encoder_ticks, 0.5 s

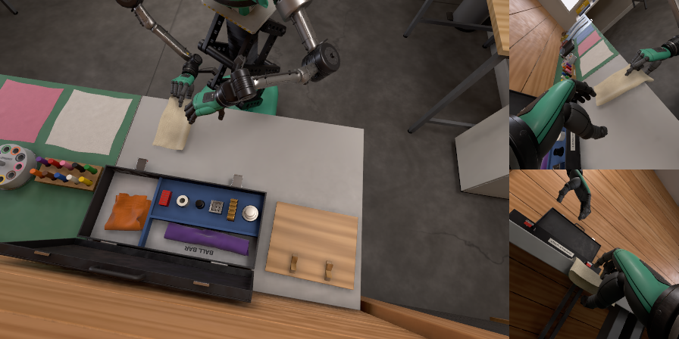R joints 69 18 -126 96 -59 -82 129, 450 85 790, 78 43 -46, 40 22 89, 45, tips 15 5 124, 15 88 125, 6 44 75, -10 40 66, -21 39 59. L joints 31 60 -8 106 92 -78 -35, 487 281 960, 6 -8 -100, -53 84 -10, 69, tips 15 -5 125, 21 -89 126, 4 -89 125, -13 -90 122, -28 -92 108. Torso joints 233. Base. Camera 758 676 1687, -28 -20 -94, -62 79 1
2830,2250,609,3136,1377,1114,3513,45,15,5,124,15,88,125,6,44,75,-10,40,66,-21,39,59,2404,2729,1955,3259,3089,1156,1649,69,15,-5,125,21,-89,126,4,-89,125,-13,-90,122,-28,-92,108,233,0,0,2048

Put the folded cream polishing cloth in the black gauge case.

2827,2262,607,3157,1365,1103,3504,23,15,18,124,16,74,125,6,44,73,-10,40,65,-21,39,59,2404,2729,1955,3259,3089,1156,1649,70,15,-5,125,21,-89,126,4,-90,125,-13,-90,122,-28,-92,109,233,0,0,2048
